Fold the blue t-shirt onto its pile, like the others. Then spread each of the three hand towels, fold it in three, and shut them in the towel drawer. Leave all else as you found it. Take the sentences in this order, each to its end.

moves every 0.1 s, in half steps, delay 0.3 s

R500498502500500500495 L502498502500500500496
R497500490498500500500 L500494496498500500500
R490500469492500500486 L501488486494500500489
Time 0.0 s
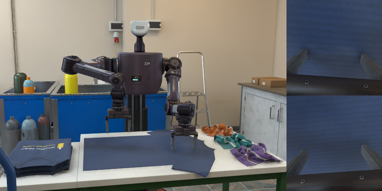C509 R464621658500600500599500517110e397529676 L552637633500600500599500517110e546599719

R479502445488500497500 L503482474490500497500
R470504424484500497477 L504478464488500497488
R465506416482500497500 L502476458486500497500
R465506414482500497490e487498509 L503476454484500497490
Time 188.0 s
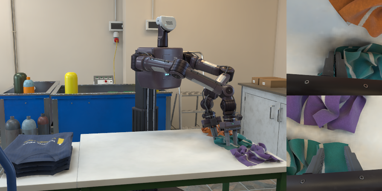C509 R620636646509598481410500456041e548533669 L608639684522593472597481515002e638547756

R497512500
R497510500
R497506500
hold
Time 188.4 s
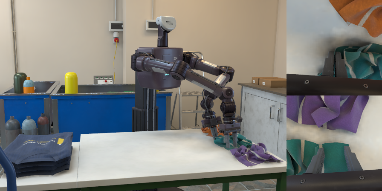C509 R620639646509598481410500456041e548536670 L608639684522593472597481515002e638547756

hold
R496508502501500498500
R496508502503500495500
hold
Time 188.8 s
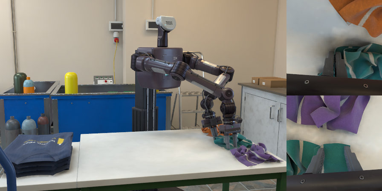C509 R620639646510598481410500456040e548536670 L608639684522593472597481515002e638547756

R496508502500500500494
hold
R498508503500500500490
R499508502
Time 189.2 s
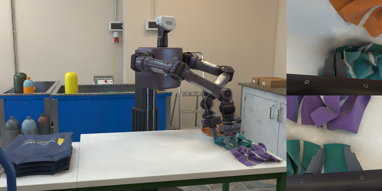C509 R620640646512598483410503456040e547536668 L608639684523593472597481515002e638547756

R498508503500500500494
R499508504
R501508506502500501495
R501508506503500500500
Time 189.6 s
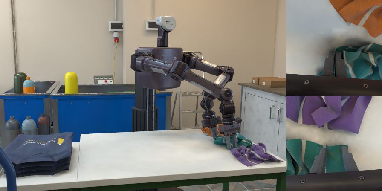C509 R621640646513598483410504456025e547536668 L608639684522593472597481515002e638547756

R501508506501500498495
R503508507
R503508507501500498494
R503508507
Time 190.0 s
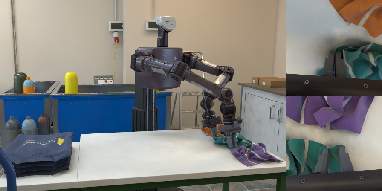C509 R621640647513598483410505457016e547536669 L608639684522593472597481515002e638547756

R503508507501500498495
R503508507502498497500
R503508507503498495500
hold
